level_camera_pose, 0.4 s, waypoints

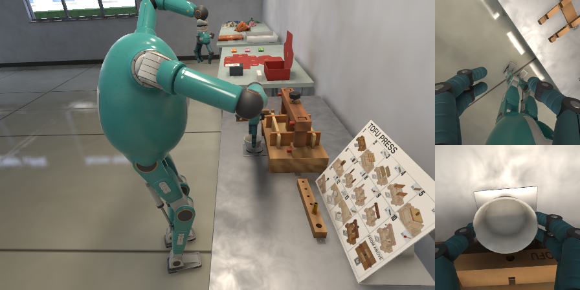R 136 618 1092, -1 100 1, 8 -1 100, 71, tips 0 -47 145, 12 41 147, -12 40 146. L -87 348 1520, 0 100 1, 71 0 -70, 56, tips 0 37 146, 12 -36 147, -12 -36 146. Base. Camera 1418, -2 51 86, 100 5 0
R534654523499600501508499600071t500500500i500500500m500500500 L478587630500600501571500430056t500500500i500500500m500500500 B500500500

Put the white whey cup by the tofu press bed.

R535655523500600501507499600056t500511499i500490499m500489499 Lt500501500
